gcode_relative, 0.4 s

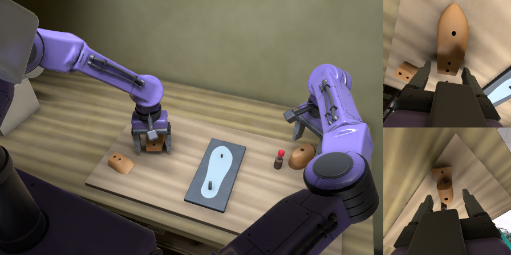R 642 -343 95, -1 -1 -100, -57 -82 1, 74. L 491 71 49, 0 0 -100, 44 -90 0, 78. Base. Camera -47 -323 755, 65 32 -69, 43 -90 -1

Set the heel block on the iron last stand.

T1 G91 G1 X0.8 Y0.7 Z-27.5
T2 G91 G1 X0.0 Y-0.5 Z0.1
